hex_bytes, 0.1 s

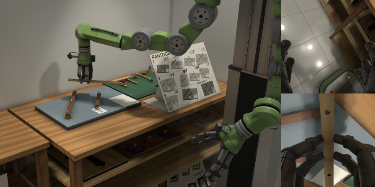R -266 692 1869, 0 100 0, 14 0 99, 14, tips 18 -14 146, 18 15 146, -18 15 146, -18 -14 146. L 223 671 1096, -67 73 12, -16 -31 94, 126, tips 18 74 147, 18 -74 147, -18 -74 147, -18 74 147. Base. Camera 809, 1 38 93, 100 -2 0

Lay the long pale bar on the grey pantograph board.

7FF7FC83C80180D800FFF800800800800800800800800800800800800800800800800800800000800800800800800800800800800800800800800800800
